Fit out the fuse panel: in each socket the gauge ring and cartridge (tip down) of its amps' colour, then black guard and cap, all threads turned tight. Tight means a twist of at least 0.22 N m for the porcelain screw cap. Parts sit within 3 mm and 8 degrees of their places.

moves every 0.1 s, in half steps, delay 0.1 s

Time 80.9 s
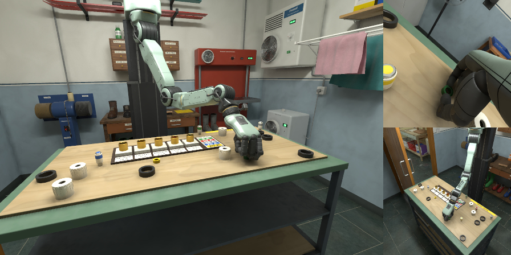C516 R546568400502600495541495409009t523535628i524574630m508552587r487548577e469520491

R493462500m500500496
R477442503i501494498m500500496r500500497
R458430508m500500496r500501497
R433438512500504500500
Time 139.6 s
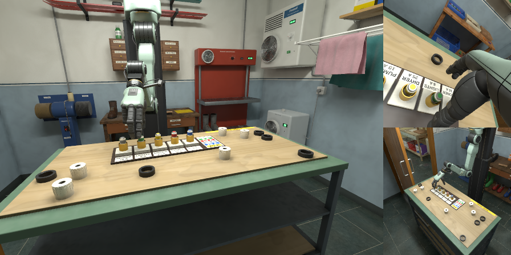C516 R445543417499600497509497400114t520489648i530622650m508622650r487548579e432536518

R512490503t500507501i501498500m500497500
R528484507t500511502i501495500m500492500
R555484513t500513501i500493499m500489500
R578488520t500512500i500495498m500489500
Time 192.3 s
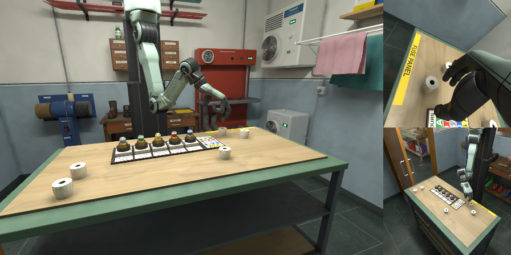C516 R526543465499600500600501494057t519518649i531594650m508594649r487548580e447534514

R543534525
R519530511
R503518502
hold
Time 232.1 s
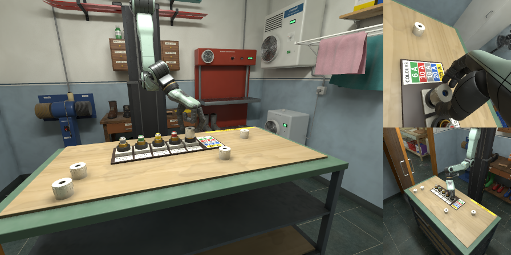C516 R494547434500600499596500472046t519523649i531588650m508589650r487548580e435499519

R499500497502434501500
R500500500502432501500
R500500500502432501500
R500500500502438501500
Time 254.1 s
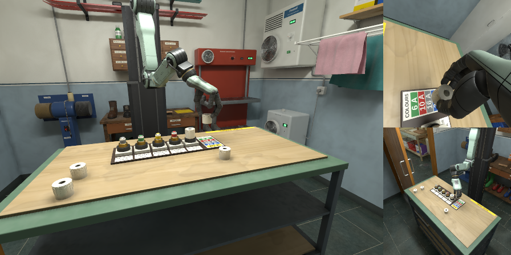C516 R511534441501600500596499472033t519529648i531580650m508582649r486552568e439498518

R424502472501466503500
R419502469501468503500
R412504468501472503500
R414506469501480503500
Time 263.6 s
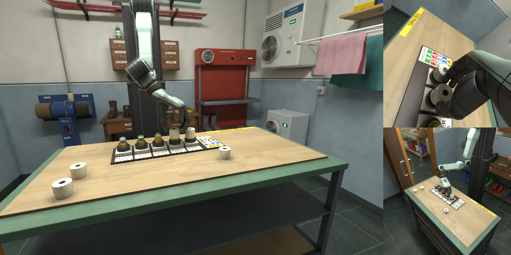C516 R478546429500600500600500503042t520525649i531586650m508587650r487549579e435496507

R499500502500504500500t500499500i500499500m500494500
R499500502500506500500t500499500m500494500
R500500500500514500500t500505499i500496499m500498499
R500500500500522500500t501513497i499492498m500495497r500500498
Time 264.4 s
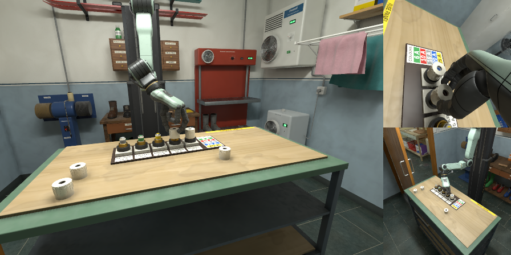C516 R478546429500600500595500469033t519529648i531581650m508581649r487549576e433499517

R500500500499564502500t502518496i498490498r500500497
R500500500497562501500t503520495m500491497r500501497
R500500500498558499500r500501497
R500500500500556500500i499489497r500501497
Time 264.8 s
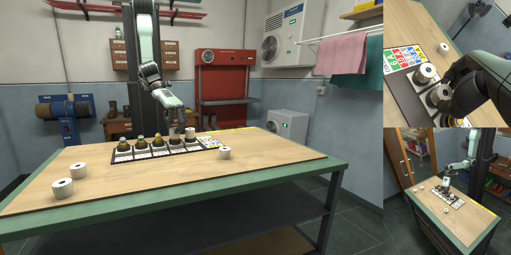C516 R478546429500600500569500427033t519529649i531581650m508581650r487549572e431500529

R500500500500554500500
R500500500499554502500r500501498
R502500501499554502500
R502500501500554500500
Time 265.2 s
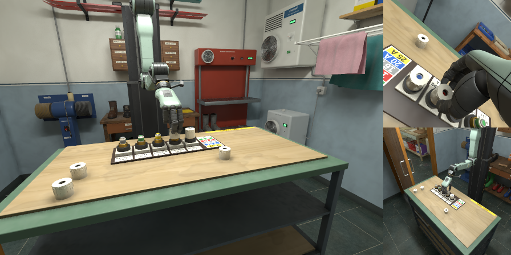C516 R478546429500600501533501405033t519529648i531581650m508581650r487550569e430500534

R500500500500554500500r499501499
R500500500500558500500
R502500501500560500500
R502500501500564500500
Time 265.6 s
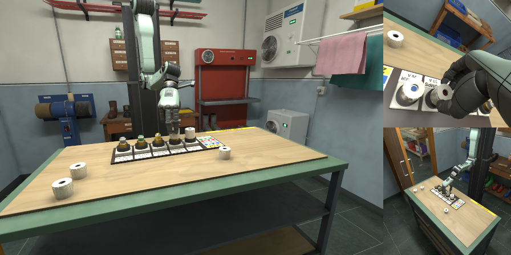C516 R478546429500600500490500400033t519529648i532581650m508581650r486551568e431500532

R500500500500566500500
R501500498502566501500
R503502499502566501500
R501502498502568501500
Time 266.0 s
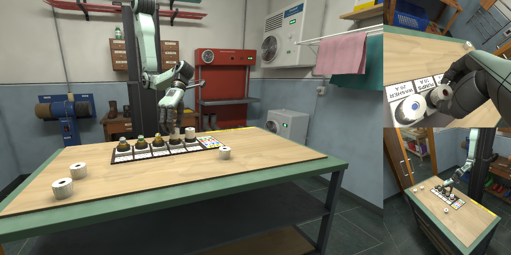C516 R478546429500600499444500417033t519529648i531581650m508581650r486552568e438499524

R501500498503568499500
R501500498503562499500
R501500498502552501500
R500500500502538501500
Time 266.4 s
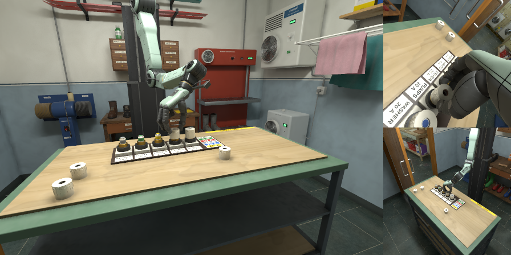C516 R478546429500600499411500454033t519529648i531581650m508581650r486552568e448496513

R500500500503518499500
hold
hold
Rt502512498i499494499m500495499
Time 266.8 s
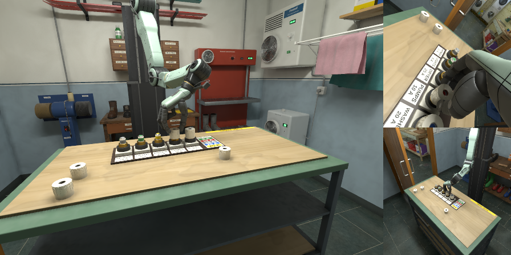C516 R478546429500600500405500470033t519529648i531581650m508581650r486552568e451495508

R501500498500498500500t500502500i500499500m500499500
R500500500500496500500t500499500i500501500m500501500
R500502500500494500500
R500502500500492500500t500499500i500501500m500501500
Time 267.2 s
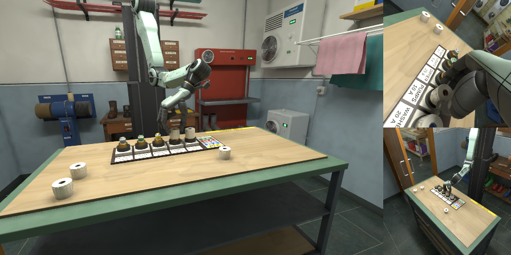C516 R478546429500600500405500469035t519527649i532582650m508582650r486552568e451495508

R500500500500484500500m500501500
R500500500500462500500t500496500i500504500m500504500
R500500500500442500500t500495500i500506500m500508500r500498505
R499500502500434500500t500497500i499505500r501497508
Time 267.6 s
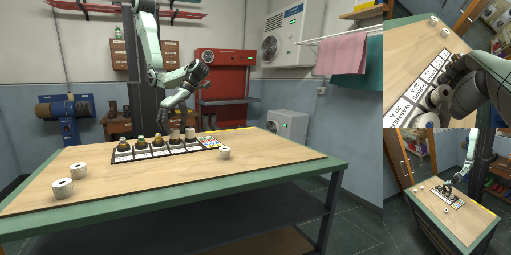C516 R478546428500600500411500454039t519526649i532584650m508584650r486552568e448496512

R499500502500432500500m500503500r501497508
R500500500498432499500r501499506
R500500500499432497500m500499500r500500504
R500500500499432497500r500500503
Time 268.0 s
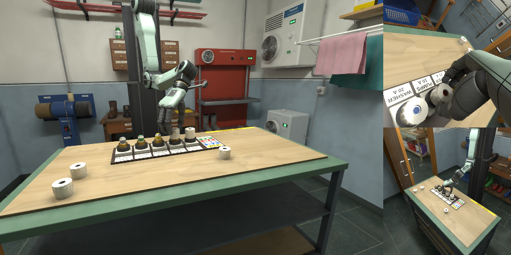C516 R478546429500600500446500416048t519523649i531589650m508590650r487548577e438499523

R500500500498434499500t501501500
R499500502498438499500
R499500502498442499500
R500500500498444499500
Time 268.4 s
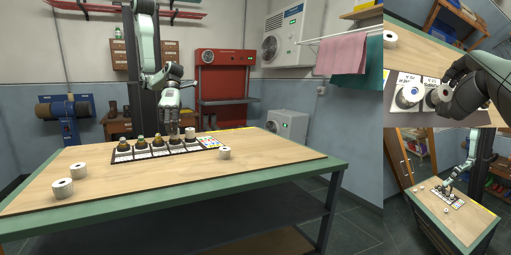C516 R478546429500600500494500400047t519523649i531589650m508589650r487548579e431500532

R500502500501446498500
R501500498501448498500
R499500497500448500500
R498500499500446500500
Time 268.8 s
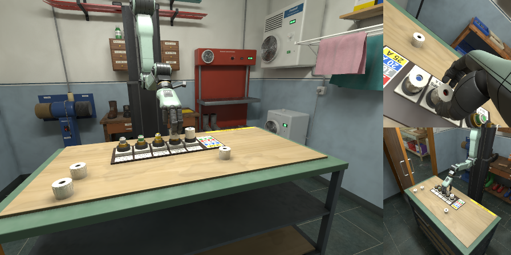C516 R478546429500600500535500406047t520523649i531589650m508589650r487548579e430500534

R500500500500444500500
R500500500500442500500
R500500500500440500500
R500500500501438498500
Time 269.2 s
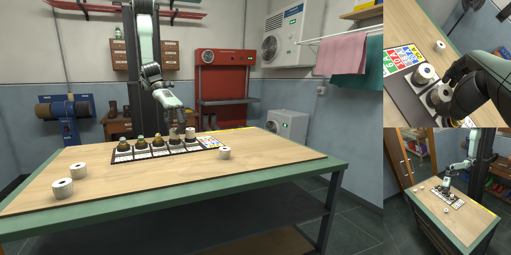C516 R478546429500600500571500430047t520523649i531589650m508589650r487548579e432500529

R498500499501434498500
R498500499502432501500
R500500500502434501500
R500500500502444501500
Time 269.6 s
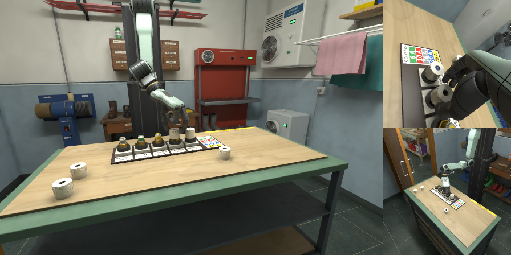C516 R478546429500600499596500473047t520523649i531589650m508589650r487548579e433498517

R500500500502460501500
R500500500502480501500
hold
hold
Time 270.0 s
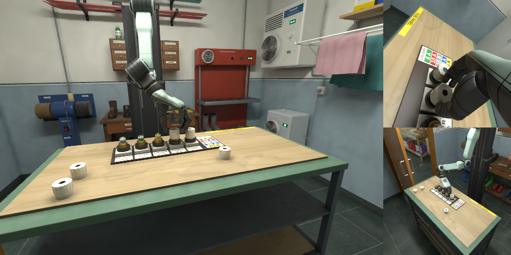C516 R478546428500600500600500504047t520523649i531589650m508589650r487548579e434496507

R500500500500500500500
R500500500
Rt500502500i500497500m500498500
R500500500500502500500t500505500i500494500m500495500
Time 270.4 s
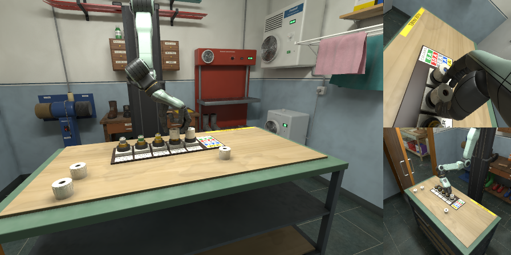C516 R478546429500600500600500504046t520523649i531589650m508589650r487548579e435496507

R500500500500504500500i500494500m500495500
R500500500500504500500t500505500i500494500m500495500
R500500500500504500500t500499500i500494500m500495500
R500500500500504500500i500499500m500495500
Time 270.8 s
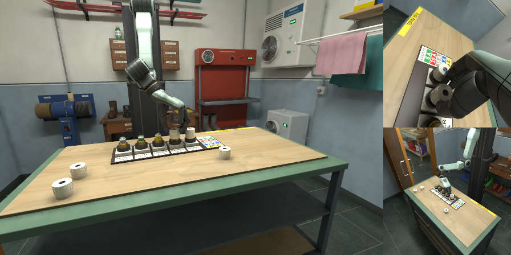C516 R478546428500600500600500501037t520527649i531582651m508583650r487548579e434496507

R499500502500506500500t500502499i500497499m500499499
R499500502500514500500t501511498i499494498m500497498r500500499
R500500500500524500500t501517497i499491498m500493497r500500496
R500500500500544500500t502517497i499491498m500492498
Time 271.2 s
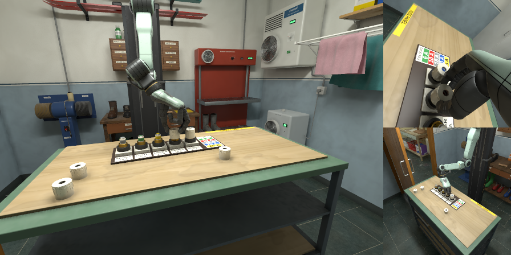C516 R478546429500600500600500493034t519528648i531581650m508582650r487548579e434497509

R500500500499560502500m500492498r500500496
R500500500499566502500t502517496i498490497r500500497
R500500500498566499500t502519496i498489497m500491497r500500497
R500500500498564499500r500501497
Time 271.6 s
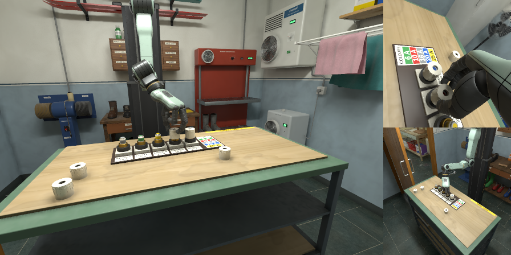C516 R478546429500600501587501450033t519529649i531580650m508581650r487548574e433499521

R500500500500562500500r500501497
R500500500499558502500t503519495r500501497
R500500500497554501500
R500500500498554499500r500501498
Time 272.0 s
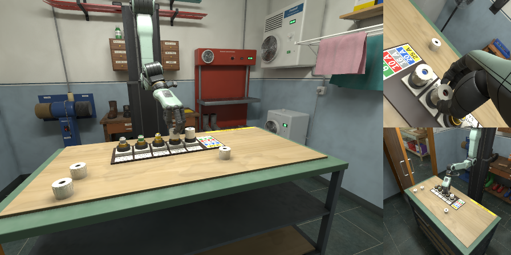C516 R478546429500600500555501416033t519529649i531580650m508581650r487549570e431500531

R499500502500554500500
R500500500500554500500
R500500500500554500500t503519496r499502499
R500500500500554500500
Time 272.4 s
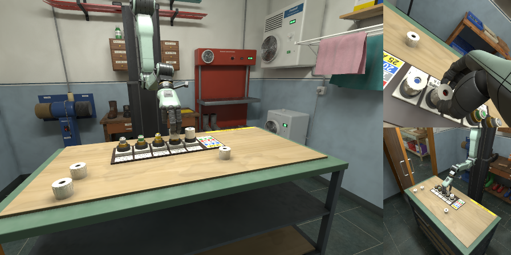C516 R478546429500600500517500401033t519529648i531580650m508581650r487550568e430500534

R500500500500558500500
R500500500500562500500
R500500500502564501500
R502500501502566501500
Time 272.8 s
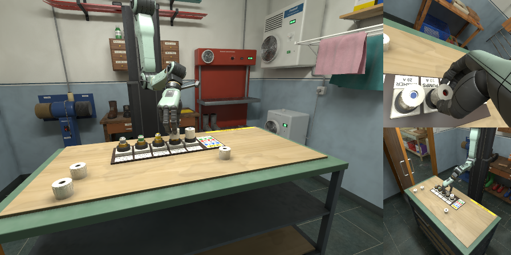C516 R478546429501600500471500404033t519529649i531580650m508581650r486552568e432500530

R502500501502566501500
R500500500500566500500
R500500500500566500500
R502500501502568501500t504519495
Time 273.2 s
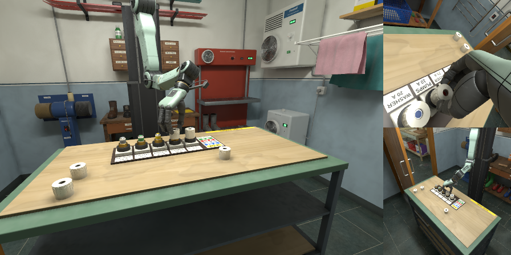C516 R478546429501600499428500430033t519529649i531580650m508581650r486552568e440499521

R501500498502562501500
R501500498503550499500
R500500500503534499500
R500500500502516501500
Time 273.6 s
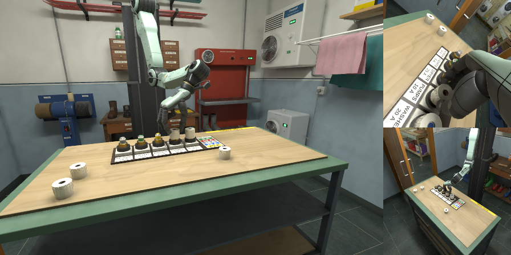C516 R478546429500600499406500467033t519529648i531580650m508581650r486552568e450495510

Rt503517496i498491497m499493497
Rt503513497i498492498m499495498
hold
Rt501507499i499495499m500497499
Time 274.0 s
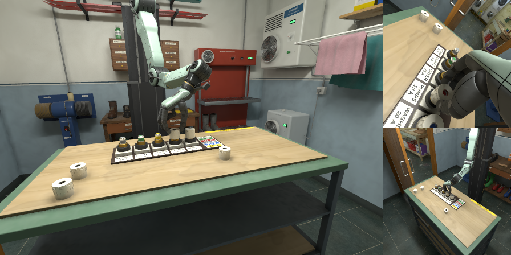C516 R478547429499600500404499471033t520529648i531581650m507581649r486552568e451495508

R500500500501498498500t500501500i500499500m501500500
R500500500501496498500t499500500i501500500
R500500500500496500500t500499500i500501500m500501500
R502500501500494500500m500501500
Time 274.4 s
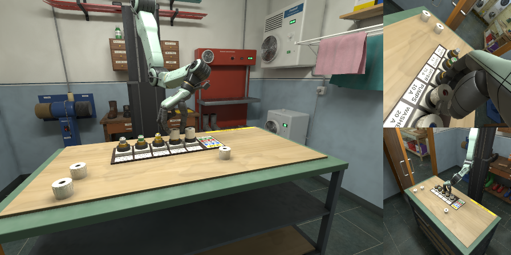C516 R478546429500600500405500469036t520527649i532582650m508582650r486552568e451495508

R503500499500490500500t500499500i500501500m500501500
R501500498500476500500t500496500i500504500m500504500
R500500500498454499500t500495500i500507500m500507500r500498505
R499500502498438499500t500497500m500507500r501497508
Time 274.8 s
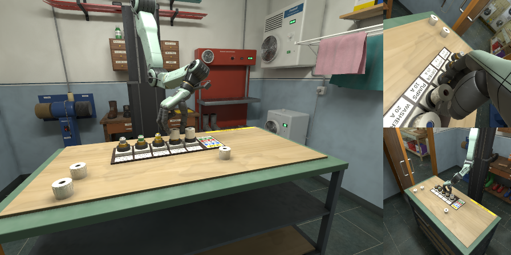C516 R478546428500600500411500455041t520525649i531585650m508585650r486552568e449496510

R499500502500432500500i499503500m500503500r501497508
R499500502500430500500r500499506
R498500499498430499500t500501500i500499500m500499500r500500504
R500500500498432499500r500500503
